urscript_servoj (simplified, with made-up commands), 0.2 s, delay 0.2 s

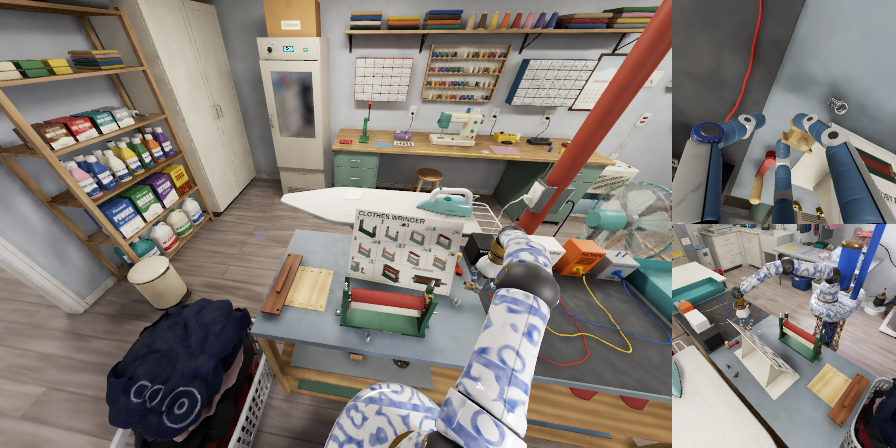R joints 32 66 8 48 -7 66 -109, 614 -309 900, 1 0 -100, 12 99 0, 35, tips 0 -33 147, 20 10 152, -19 9 151. Torso joints 590. Base. Camera 25 163 1625, 77 11 -63, 14 -99 0
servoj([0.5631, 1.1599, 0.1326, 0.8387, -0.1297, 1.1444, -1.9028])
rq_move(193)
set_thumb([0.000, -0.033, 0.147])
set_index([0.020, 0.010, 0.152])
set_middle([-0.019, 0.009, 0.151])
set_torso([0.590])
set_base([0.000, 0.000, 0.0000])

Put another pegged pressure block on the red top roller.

servoj([0.5177, 0.8591, 0.1375, 1.0853, -0.1103, 1.1947, -1.7816])
rq_move(219)
set_thumb([0.000, -0.032, 0.146])
set_index([0.012, 0.008, 0.150])
set_middle([-0.012, 0.008, 0.149])
